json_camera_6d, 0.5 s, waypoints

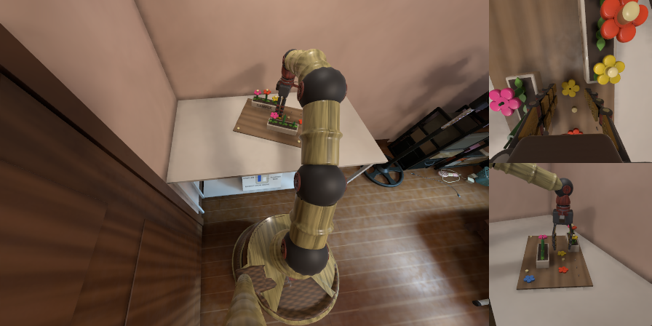R 211 -312 958, 0 51 86, 38 -79 47, 57. Camera 730, 0 -51 -86
{"arm": {"position": [0.211, -0.312, 0.958], "rotation": [-0.925, -0.326, 0.195, 0.380, -0.795, 0.473], "gripper": 0.057}}

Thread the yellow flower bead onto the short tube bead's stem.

{"arm": {"position": [0.212, -0.296, 0.984], "rotation": [-0.928, -0.320, 0.191, 0.373, -0.799, 0.472], "gripper": 0.052}}
